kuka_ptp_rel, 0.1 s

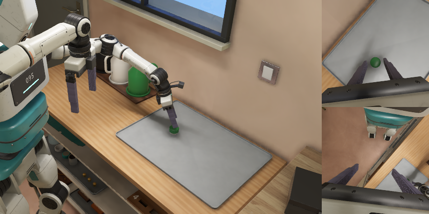R joints 136 17 -99 89 -46 96 -109, 371 -33 434, 0 0 -100, 0 100 0, 128. L joints 77 51 -88 75 -110 65 45, 614 393 83, 32 10 -94, 29 -96 0, 62. Torso joints 388. Base. Camera 837 -930 1107, -18 80 -58, 97 25 5

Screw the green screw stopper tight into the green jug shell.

L: PTP_REL {A1 -0.84, A2 -0.34, A3 -0.11, A4 -0.75, A5 -0.26, A6 -0.98, A7 -0.10}
